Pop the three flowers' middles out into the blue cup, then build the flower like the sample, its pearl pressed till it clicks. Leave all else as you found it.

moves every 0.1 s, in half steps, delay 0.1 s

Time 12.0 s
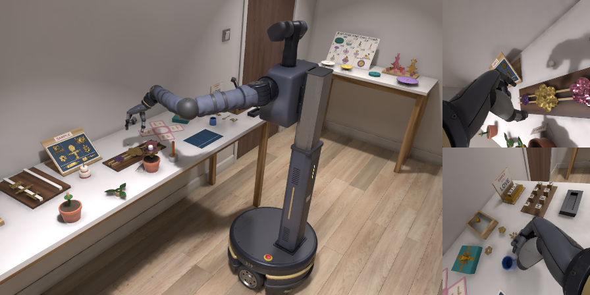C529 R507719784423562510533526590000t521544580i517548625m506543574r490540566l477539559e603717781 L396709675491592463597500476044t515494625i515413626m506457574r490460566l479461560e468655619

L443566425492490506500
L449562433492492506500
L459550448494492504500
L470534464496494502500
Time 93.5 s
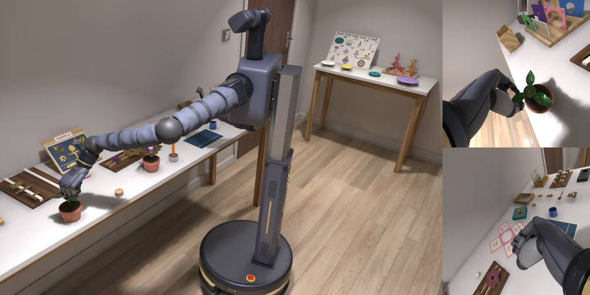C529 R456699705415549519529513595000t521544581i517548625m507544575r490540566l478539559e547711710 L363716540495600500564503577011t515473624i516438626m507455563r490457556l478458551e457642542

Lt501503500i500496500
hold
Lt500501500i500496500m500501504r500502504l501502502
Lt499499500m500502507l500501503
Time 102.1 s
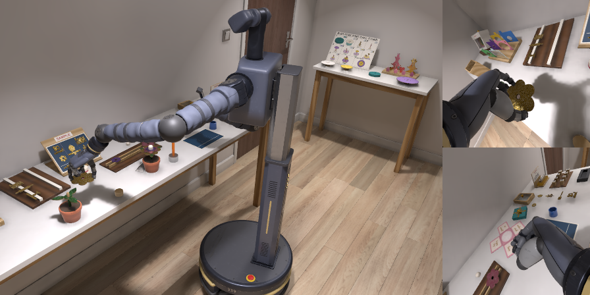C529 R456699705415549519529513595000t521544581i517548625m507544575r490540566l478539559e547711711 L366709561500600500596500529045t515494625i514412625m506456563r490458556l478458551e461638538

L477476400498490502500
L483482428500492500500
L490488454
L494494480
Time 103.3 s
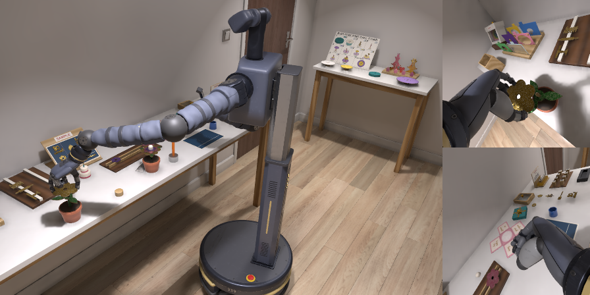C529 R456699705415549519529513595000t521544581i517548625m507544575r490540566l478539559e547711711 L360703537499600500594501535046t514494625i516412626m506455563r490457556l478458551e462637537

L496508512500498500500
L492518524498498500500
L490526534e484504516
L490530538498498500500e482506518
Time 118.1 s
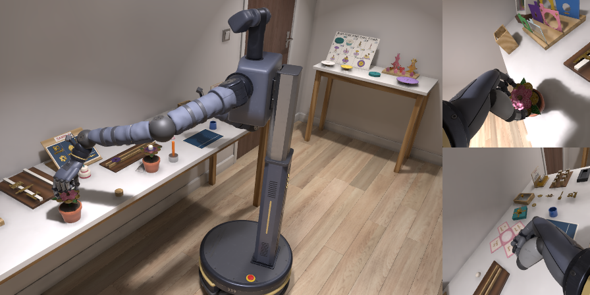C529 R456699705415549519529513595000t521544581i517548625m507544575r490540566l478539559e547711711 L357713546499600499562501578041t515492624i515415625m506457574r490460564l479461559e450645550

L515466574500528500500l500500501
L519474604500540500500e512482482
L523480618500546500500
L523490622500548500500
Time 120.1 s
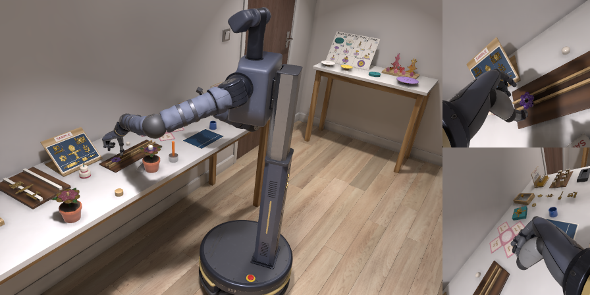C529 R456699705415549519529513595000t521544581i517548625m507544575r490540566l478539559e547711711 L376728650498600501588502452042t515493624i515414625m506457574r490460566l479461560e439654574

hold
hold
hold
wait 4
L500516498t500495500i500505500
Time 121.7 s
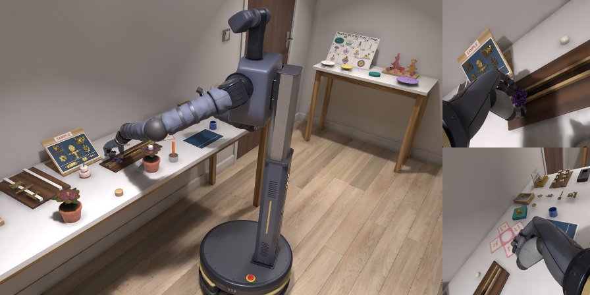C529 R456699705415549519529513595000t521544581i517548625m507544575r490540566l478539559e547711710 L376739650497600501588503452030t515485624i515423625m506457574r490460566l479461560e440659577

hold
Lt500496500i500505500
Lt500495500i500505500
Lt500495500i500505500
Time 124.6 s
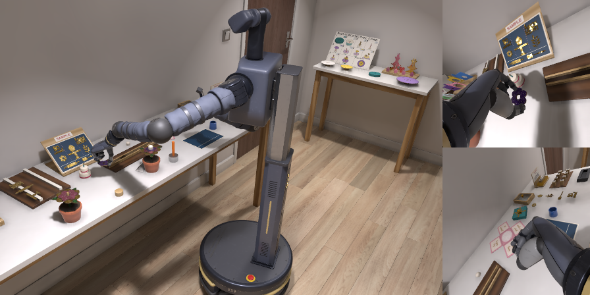C529 R456699705415549519529513595000t521544581i517548625m507544575r490540566l478539559e547711710 L371725619497600501597503477022t515479624i515429625m506455563r490457556l478458551e447650556

L481468384500474500500e530476454
L481466384500472500500e528474460
L481466386498472500500
L483468386498472500500
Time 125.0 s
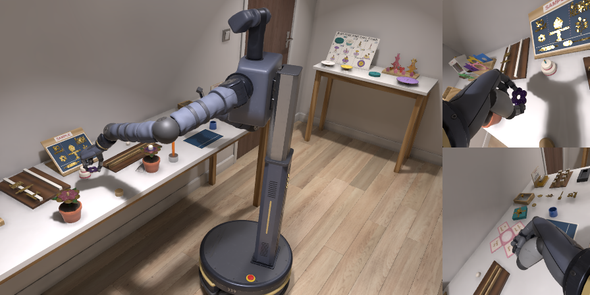C529 R456699705415549519529513595000t521544581i517548625m507544575r490540566l478539559e547711710 L366716589497600500600503500022t516479624i515429625m506455563r490457556l478458551e454644545

L483468386500474500500
L481466384500474500500
L481466386498472500500
L483470394498474500500
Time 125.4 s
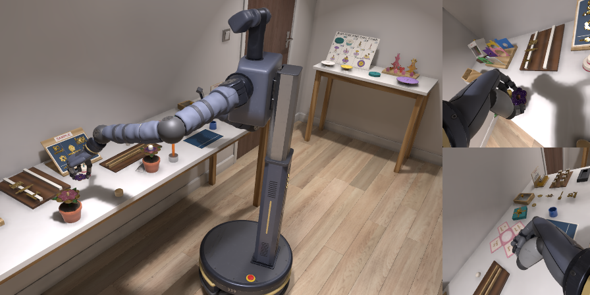C529 R456699705415549519529513595000t521544581i517548625m507544575r490540566l478539559e547711711 L363709564497600499598503521022t516479624i515429625m506455563r490457556l478458551e460640539

L485474406500478500500
L489480432500484500500
L494486456498490500500
L498492480
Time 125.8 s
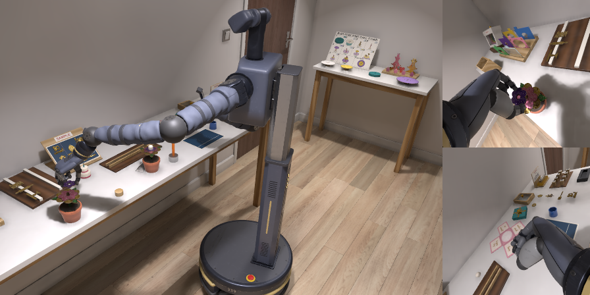C529 R456699705415549519529513595000t521544581i517548625m507544575r490540566l478539559e547711710 L360704545498600499594503535022t516479624i515429625m506455563r490457556l478458551e461639538

L500498494500498502500t500479495
hold
hold
hold
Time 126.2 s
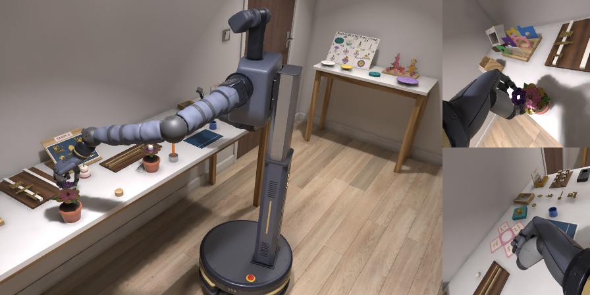C529 R456699705415549519529513595000t521544581i517548625m507544575r490540566l478539559e547711710 L360703544497600499593504537022t515479624i515429625m506455563r490457556l478458551e462638537

hold
L496512504
L490524508500500498500
L488532510e482506518
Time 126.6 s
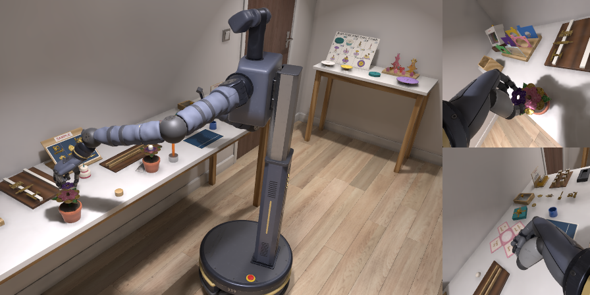C529 R456699705415549519529513595000t521544581i517548625m507544575r490540566l478539559e547711710 L359705544497600499593503537022t514479624i515429625m506455563r490457556l478458551e461639538

L488534510
L494526506
L500520502
L500514500
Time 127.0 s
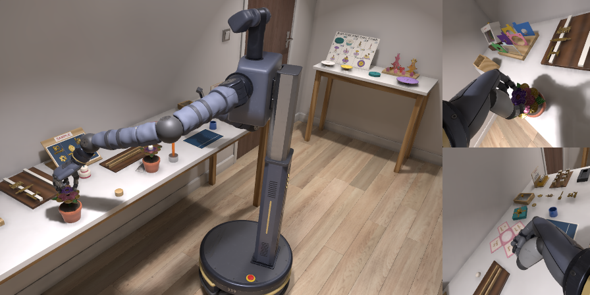C529 R456699705415549519529513595000t521544581i517548625m507544575r490540566l478539559e547711711 L357712546498600499593503537022t514479624i515429625m506455563r490457556l478458551e458641541

L500512502
L500508502
hold
hold
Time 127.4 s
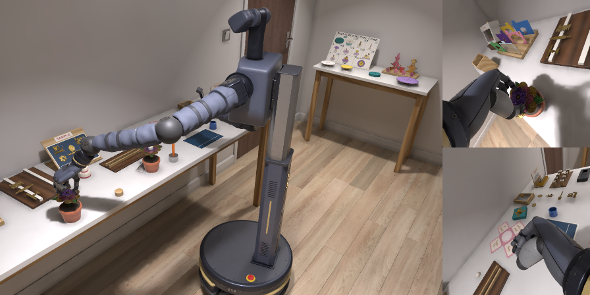C529 R456699705415549519529513595000t521544581i517548625m507544575r490540566l478539559e547711711 L357714546498600499593503537022t514479624i515429625m506455563r490457556l478458551e457642542

hold
Lt502482496i503518496
Lt501493499i501507499
Lt500501500i500499500
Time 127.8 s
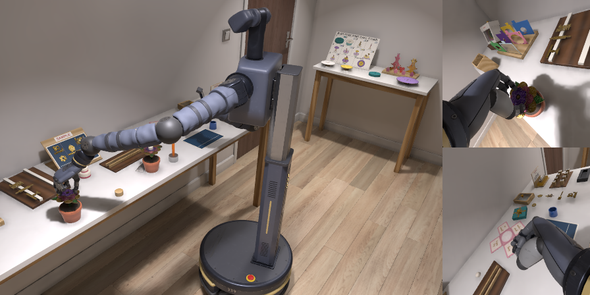C529 R456699705415549519529513595000t521544581i517548625m507544575r490540566l478539559e547711711 L357714546498600499593503537022t514479624i515429625m506455563r490457556l478458551e457642542

Lt500502500i500498500
Lt500503500i500498500
Lt500504500i500497500
hold
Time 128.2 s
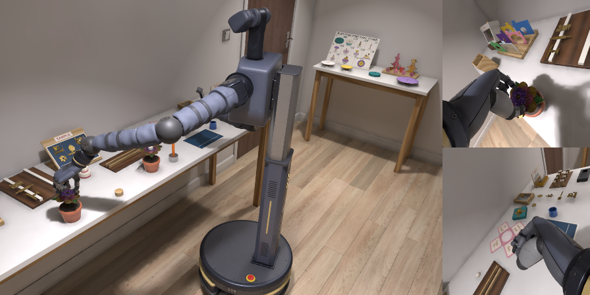C529 R456699705415549519529513595000t521544581i517548625m507544575r490540566l478539559e547711711 L357714546498600499593503537026t514482624i515426626m506455563r490457556l478458551e457642542

Lt500502500m500500501
hold
Lr500500501l500500501
Lm500501504r500502503
Lt500499500m500500506r500503504l501502505
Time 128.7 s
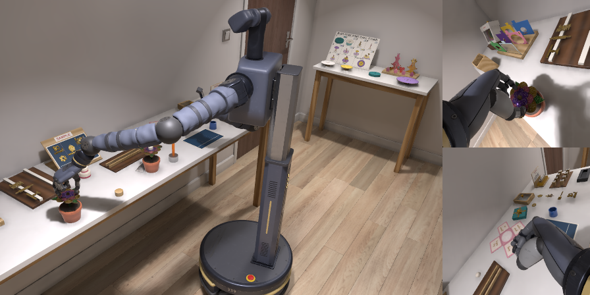C529 R456699705415549519529513595000t521544581i517548625m507544575r490540566l478539559e547711711 L357714546498600499593503537030t514484624i515424626m506455564r490457557l478458552e457642542

Lm500500506r500501502
Lm500501504r500500502
L500492502500502500500t500503500i500496500m500501503r500500502l500501502
L502474510m500501503l500501502
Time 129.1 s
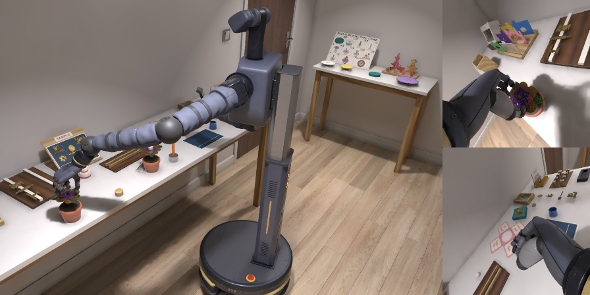C529 R456699705415549519529513595000t521544581i517548625m507544575r490540566l478539559e547711711 L357714546498600499593503536029t514483624i515424626m506456571r490459561l479460556e457642542

L506464534500504500500r500500502l500500502
L511472574500510500500t501501500r500500502
L517486604500516500500m500500501r500500502l500500502
L519492620500518500500r500500502
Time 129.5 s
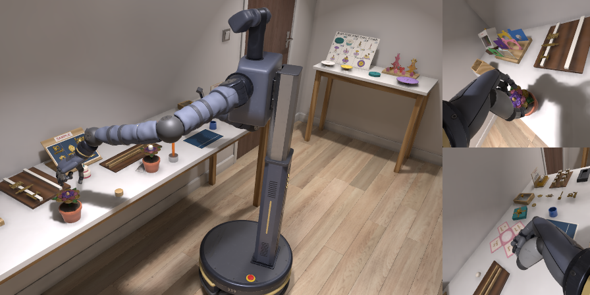C529 R456699705415549519529513595000t521544581i517548625m507544575r490540566l478539559e547711711 L359708557497600499595503531033t515486624i515420626m506457574r490459563l478461558e458640541

L519498626500518500500r500500502e484500516
L519502626500518500500e474502526
L519504626500518500500
L521508626500518500500
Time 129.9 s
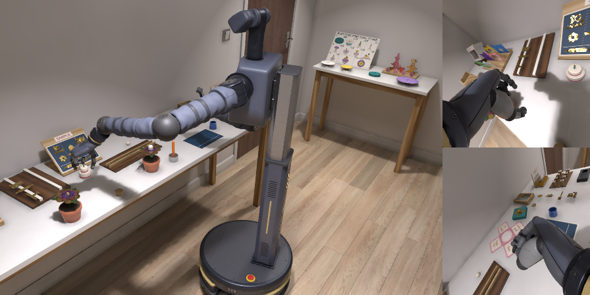C529 R456699705415549519529513595000t521544581i517548625m507544575r490540566l478539559e547711710 L363708585497600499598503517033t515486624i515420626m506457574r490459565l478461560e455641544

L521514626500518500500
L519516626502518500500e465518550
L519518624502518500500e463516556
L521518624500518500500e465516560
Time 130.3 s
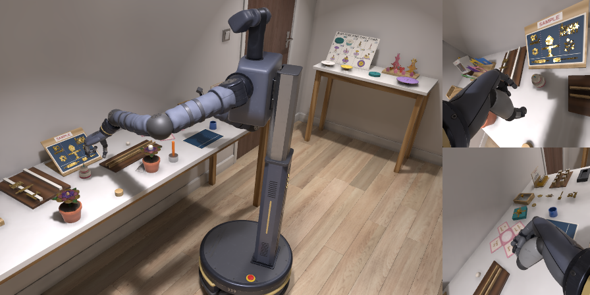C529 R456699705415549519529513595000t521544581i517548625m507544575r490540566l478539559e547711710 L367711613497600500600503504033t515486624i515420626m506457574r490459565l478461560e448644554

L521520626500518500500e465522570
L519518624500518500500e467522576
L519520622500518500500e473522576
L519522622500518500500e475522584
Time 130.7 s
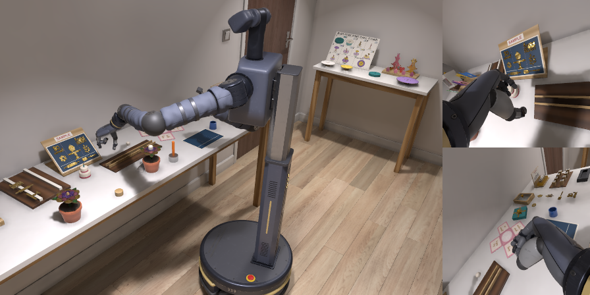C529 R456699705415549519529513595000t521544581i517548625m507544575r490540566l478539559e547711710 L371715641497600500599503490033t515486624i515420626m506457574r490459565l478461560e440649569

L521528624500518500500e481522588
L521530624502518500500e485522592
L519530622502518500500e493524594
L519532620500518502500e499524600
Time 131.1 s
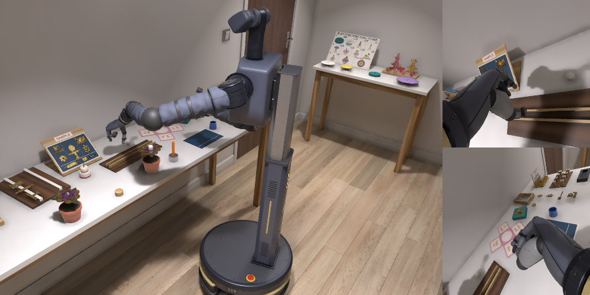C529 R456699705415549519529513595000t521544581i517548625m507544575r490540566l478539559e547712710 L375721665497600500597503478033t515486624i515420626m506457574r490459565l478461560e435654588

L519534616500516502500e507522602
L519534608500516500500e513520600
L515530590500514500500e517516586
L509522562502508502500e515512562
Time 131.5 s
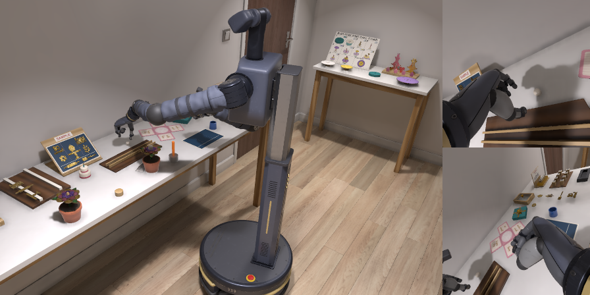C529 R456699705415549519529513595000t521544581i517548625m507544575r490540566l478539559e547711710 L379729693497600500593503464033t515486624i515420626m506457574r490459565l478461560e436658611

L506512536502504502500
hold
hold
hold
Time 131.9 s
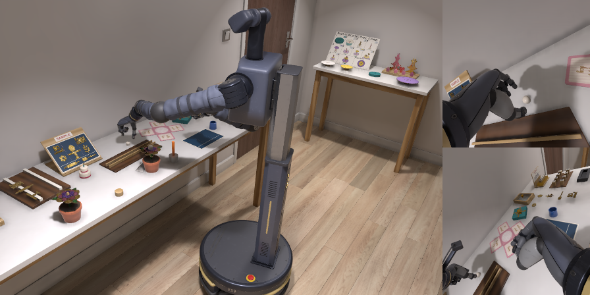C529 R456699705415549519529513595000t521544581i517548625m507544575r490540566l478539559e547711710 L380731700497600501592503461033t515486624i515420626m506457574r490459565l478461560e439660620

hold
hold
L498514502t500495500i500505500
L496532502
L496540502t500495500i500505500
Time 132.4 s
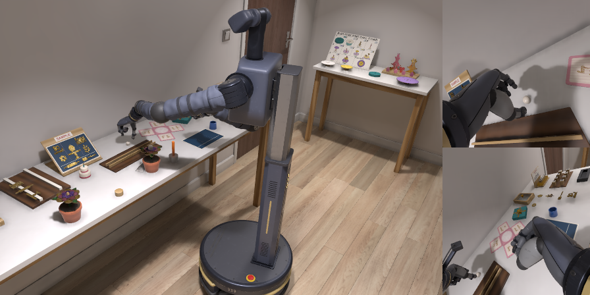C529 R456699705415549519529513595000t521544581i517548625m507544575r490540566l478539559e547711711 L380732700497600501592504461032t515485624i515421626m506457574r490459565l478461560e439661621

L496538502t500496500i500506500
L496532500500500500500t500496500i500506500
L500524500t500496500i500506500
L500512500t500496500i500506500
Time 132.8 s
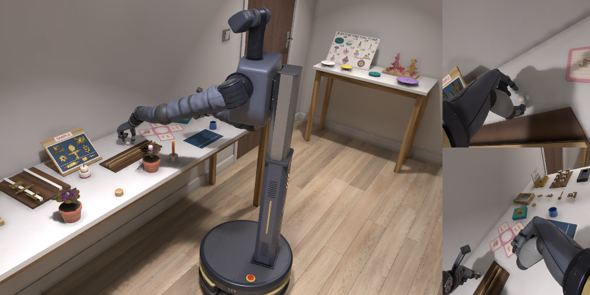C529 R456699705415549519529513595000t521544581i517548625m507544575r490540566l478539559e547711711 L379741700497600501592503461022t515479624i515428626m506457574r490459565l478461560e442665625

Lt499496500i500506500
Lt499496500i500506500
Lt500495500i501507500
Lt500495500i501507500
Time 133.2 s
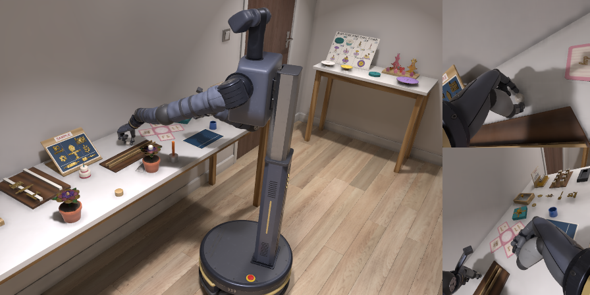C529 R456699705415549519529513595000t521544581i517548625m507544575r490540566l478539559e547711710 L379742700497600501592503461014t515475624i515435626m506457574r490459565l478461560e443665626

Lt500495500i501507500
Lt501492498i501509497l501500499
Lt502476491i504524489m500500497r500500498l501499498
Lt505462482i508535479r500500497l501500497
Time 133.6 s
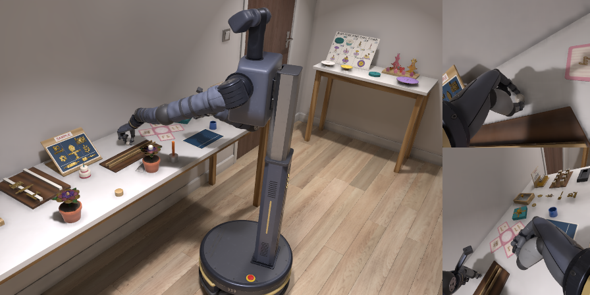C529 R456699705415549519529513595000t521544581i517548625m507544575r490540566l478539559e547711710 L379742700497600501592504461010t515473625i516439627m506457574r490459565l478461560e443665626

Lt505460480i506537477m500500497l501500497
Lt508460480i504537477m500500497r500500497
Lt511460480i507537478m500500497r500500497l500500498
Lm500500497l500500498
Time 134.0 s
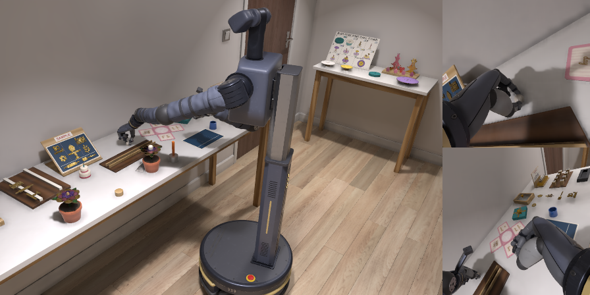C529 R456699705415549519529513595000t521544581i517548625m507544575r490540566l478539559e547711711 L379742700497600501592503461005t510470624i517442625m506456570r491460562l479461556e443665626

Lm500500497r500500497l500500498
L500498500
L500484496m500500497r499499497l500499498
L498466486
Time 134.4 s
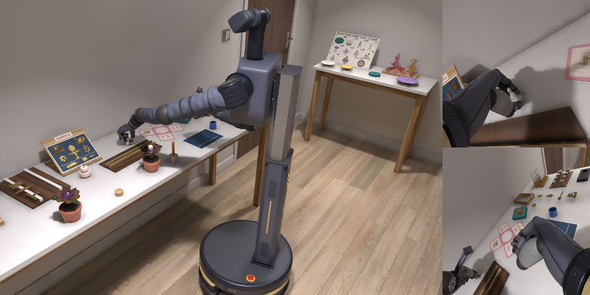C529 R456699705415549519529513595000t521544581i517548625m507544575r490540566l478539559e547711711 L379742700497600501592503461005t512470624i516442625m507456567r491460559l479461554e443665626

L491460452500496500500
L487466418500490500500t510460480m500499498r500499499l500499499e471478412
L485470396500488498500e475478398
L483472388500486498500e485480394
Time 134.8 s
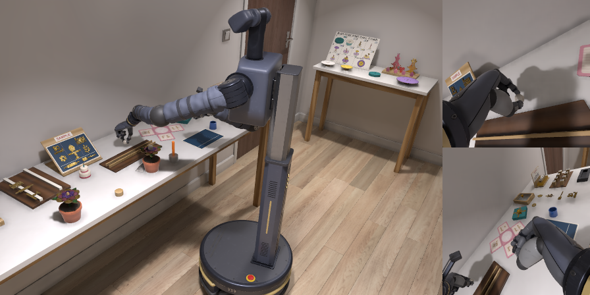C529 R456699706415549519529513595000t521544581i517548625m507544575r490540566l478539559e547711711 L378735690496600501593504465006t514470624i516442625m507456564r490459557l478459552e438662613

L483472384500486500500i508537478r500499499l500499499e493480396
L483472386500488500500e501478400
L481472386500488498500e507478406
L481474384500486498500e511476412
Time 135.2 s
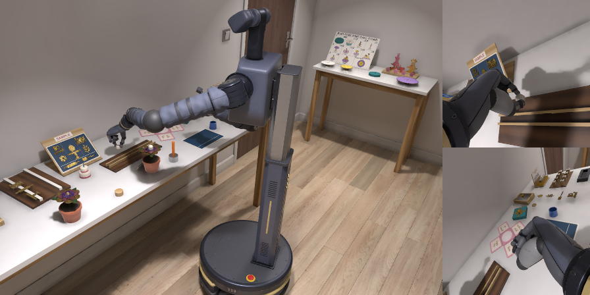C529 R456699705415549519529513595000t521544581i517548625m507544575r490540566l478539559e547711711 L374728665496600501597504474006t518470624i516442625m507455563r490458556l478458551e436657590

L483474384500486500500e515474416
L483474386500488500500t503461480
L483472386500488500500
L483472386500488500500
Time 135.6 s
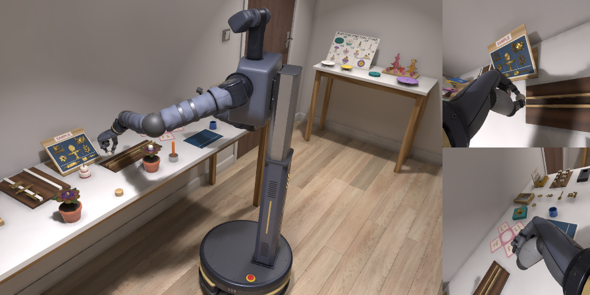C529 R456699705415549519529513595000t521544581i517548625m507544575r490540566l478539559e547711711 L370722639496600501599504484006t519470624i516442625m507455563r490458556l478458551e440652570

L483474386500486498500
L481474386498486498500e529472442
L481472386498488500500t501461481e529470446
L483472386500488500500e533476448
